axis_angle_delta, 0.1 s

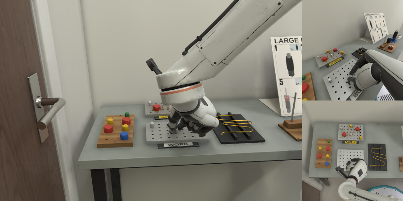R 525 -129 857, 53 -25 -81, -43 -90 0, 0, tips 22 51 176, 23 79 178, 9 64 89, -14 61 80, -31 59 72. Camera 222 514 1196, 49 -80 -33, -86 -51 -3

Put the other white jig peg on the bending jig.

position: 0.0 0.0 -0.1; gripper: 0.0; thumb: 0.0 -0.1 0.0; index: 0.0 0.2 0.0; middle: 0.0 0.0 0.0; ring: 0.0 0.0 0.0; little: 0.1 0.0 0.0
